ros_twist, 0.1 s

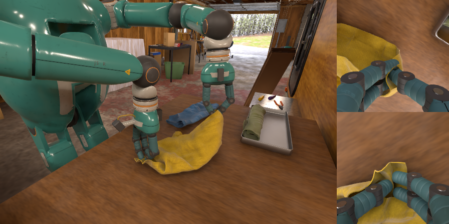R 465 -74 817, -1 0 -100, -92 38 1, 0, tips 0 -9 145, 12 7 146, -12 7 146. L 598 95 922, 14 0 -99, 86 49 12, 0, tips 0 3 144, 12 0 146, -12 -2 146. Base. Camera 725 -394 1138, -47 78 -41, 85 53 3

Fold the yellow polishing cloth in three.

right_twist: {linear: {x: -0.001, y: 0.000, z: -0.006}, angular: {x: 0.00, y: 0.00, z: 0.00}}
right_gripper: {position: 0.000}
right_thumb: {thumb_x: 0.000, thumb_y: 0.000, thumb_z: 0.000}
right_index: {index_x: 0.000, index_y: -0.010, index_z: -0.004}
right_middle: {middle_x: 0.000, middle_y: -0.014, middle_z: -0.004}
left_twist: {linear: {x: 0.000, y: 0.000, z: 0.000}, angular: {x: 0.00, y: 0.00, z: 0.00}}
left_gripper: {position: 0.000}
left_thumb: {thumb_x: 0.000, thumb_y: 0.000, thumb_z: 0.000}
left_index: {index_x: 0.000, index_y: 0.000, index_z: 0.000}
left_middle: {middle_x: 0.000, middle_y: 0.000, middle_z: 0.000}
cmd_vel: {linear: {x: 0.000, y: 0.000}, angular: {z: 0.00}}
